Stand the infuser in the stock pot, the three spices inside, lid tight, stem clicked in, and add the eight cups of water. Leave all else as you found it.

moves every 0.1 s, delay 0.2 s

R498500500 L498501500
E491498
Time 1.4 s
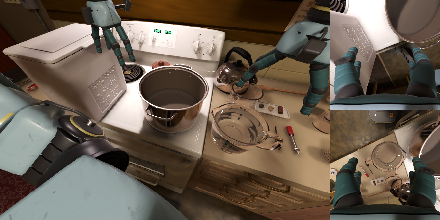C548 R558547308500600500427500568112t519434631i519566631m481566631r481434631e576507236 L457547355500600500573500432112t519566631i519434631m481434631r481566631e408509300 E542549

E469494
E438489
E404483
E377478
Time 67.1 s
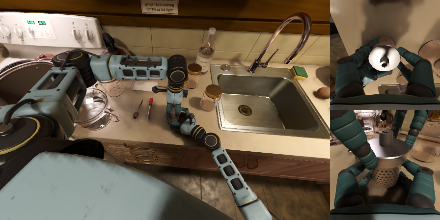C556 R508637336434521573574500567053t519467630i519536631m481536631r481466631e567615223 L508624336500600500535500594052t519533630i519465631m481463631r481535631e432563330 E527556

L501499499501561499500i503546480m503548479r503453479
L501499499501548499500t499471491i503546480m503548479r503453479
L501499499500530499500i503546480m503548479r503453479
Li503546480m503548479r503453479
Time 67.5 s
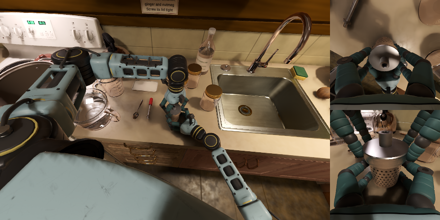C556 R508637335434521573574499567053t519466630i519536631m481536631r481466631e567615223 L508624336500600500590500543052t519533630i519465631m481463631r481535631e432562330 E527556

Li503546480m503548479r503453479
L500499499501501499500i503546480m503548479r503453479
Li503546480m503548479r503453479
Li503546480m503548479r503453479
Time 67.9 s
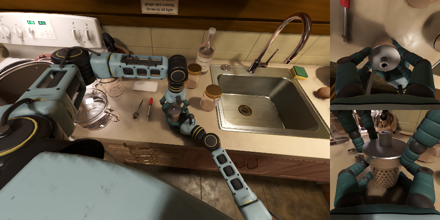C556 R508637335435521573574499567053t519466630i519536631m481536631r481466631e567615223 L508624336500600499597500525052t519533630i519465631m481463631r481535631e432562330 E527556

L501498499t499485497i502526494m502527494r502474494
Lt500499500i500499500m500499500r500500501
L501498499501494500500t500502500i500498500m500498500r500502500
L500499499501482500500t500504500i500497500m500497500r500504500
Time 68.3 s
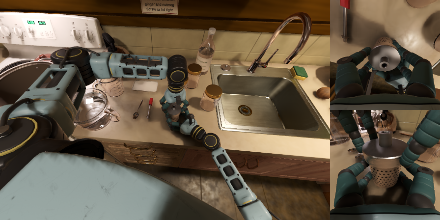C556 R508637335435521573574499567053t519466630i519536631m481536631r481466631e567615223 L508624336500600499597500525053t519533630i519464631m481463631r481535631e432562330 E527556

L499500499500466500500t500507500i500496500m500496500r500505500e499500500
L499500498500450499500r500505500
L500500498500439500500r500503500
L500500499499433500500i500499500m500501500r500501500
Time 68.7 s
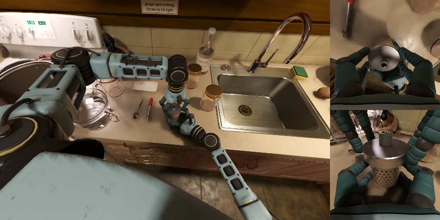C556 R508637335434521572574500567053t519466630i519536631m481536631r481465631e567616223 L508624336500600500588500547063t519539631i519460631m481458631r481540631e432562330 E527556

L500500499499432500500i500501500m500502500
L500499499499431500500e499504499
L500499499500431500500
Rt500530491 L500499499500431500500
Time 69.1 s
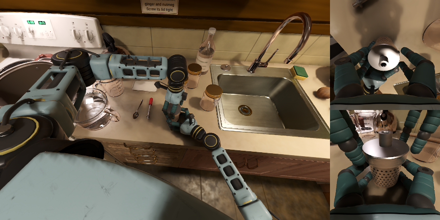C556 R508637335434521572574500567053t519466630i519536631m481536631r481465631e567615223 L508624336500600500521500598066t519541631i519458631m481458631r481541631e432564330 E527556

L500500499500431500500
L500500499499431500500e500504499
L500500498499432500500
L501499499499432500500
